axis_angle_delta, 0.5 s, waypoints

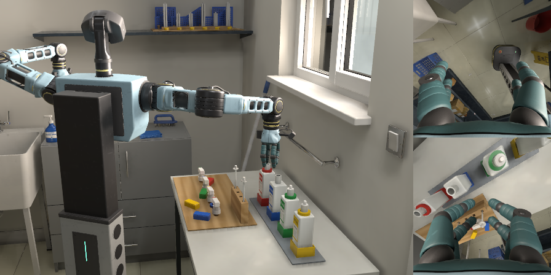R 168 -622 274, -1 -1 -100, -100 3 1, 22, tips 19 -19 131, 19 19 131, -19 19 131, -19 -19 131. L 340 410 436, 0 0 -100, 0 -100 0, 112, tips 19 66 131, 19 -66 131, -19 -66 131, -19 66 131. Base. Camera -1424 -888 840, 91 30 -28, 31 -95 0

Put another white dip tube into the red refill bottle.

right position: 12.2 18.3 -3.8; rotation: 0.89 -0.46 0.02 0.8; gripper: 2.1; thumb: 0.0 0.0 0.0; index: 0.0 0.0 0.0; middle: 0.0 -0.1 0.0; ring: 0.0 0.0 0.0
left position: 0.1 0.0 0.0; rotation: -0.94 -0.30 0.13 0.1
base: 0.0 0.0 0.0
